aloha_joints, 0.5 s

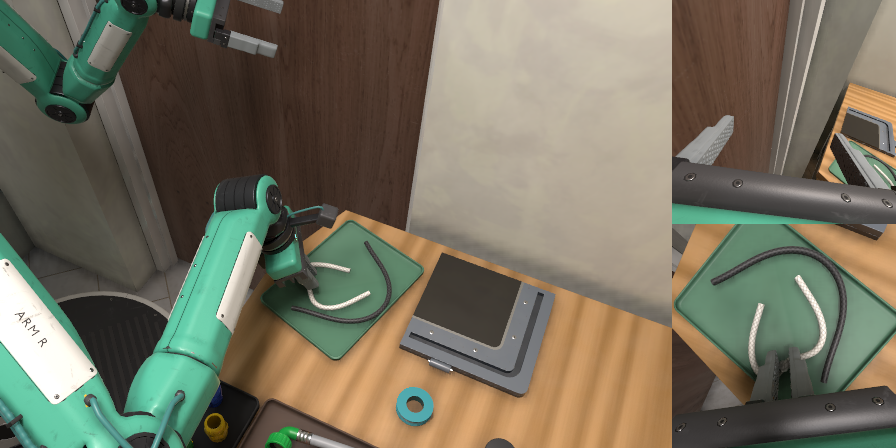R joints 26 54 -52 121 -149 83 -108, 497 -293 31, 37 -10 -93, -27 -96 -1, 13. L joints 19 5 -32 130 1 -73 12, 569 15 289, 85 -40 -33, -44 -90 -4, 110. Torso joints 692. Camera 295 -827 840, 27 58 -76, 91 -41 1
[0.339, 0.095, -0.558, 2.267, 0.017, -1.282, 0.216, 1.00, 0.458, 0.941, -0.916, 2.108, -2.596, 1.445, -1.890, 0.11, 0.692]

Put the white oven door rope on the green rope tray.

[0.339, 0.095, -0.558, 2.267, 0.017, -1.282, 0.216, 1.00, 0.462, 0.942, -0.914, 2.111, -2.589, 1.450, -1.891, 0.27, 0.692]
